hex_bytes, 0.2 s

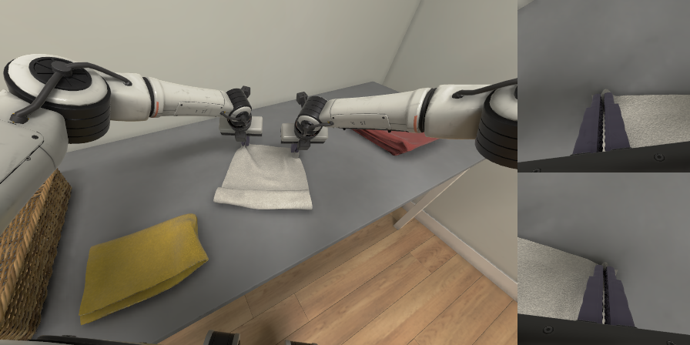R 133 428 540, 2 83 55, 100 -1 -2, 4. L -51 428 580, 2 84 55, 100 1 -5, 4. Base. Head 6 46. Camera 1234, 0 72 70, 100 0 0

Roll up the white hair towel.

82380178B800800800F438197F977D8008227FDF44800800800800800
